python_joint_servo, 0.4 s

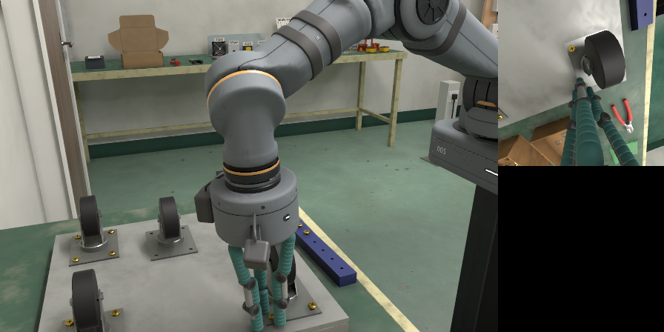R joints -46 33 55 66 -23 76 57, 605 206 826, -9 -4 -100, -90 -43 10, 19. Torso joints 695. Base. Camera 754 651 1215, -26 -90 -36, -96 29 -2
arm.servo_j([-0.803, 0.581, 0.958, 1.151, -0.394, 1.331, 0.986])
arm.gripper.move(0.019)
torso.move(0.695)
base.move(0.000, 0.000, 0.000)

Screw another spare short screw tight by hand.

arm.servo_j([-0.802, 0.519, 0.876, 1.325, -0.421, 1.160, 0.231])
torso.move(0.694)
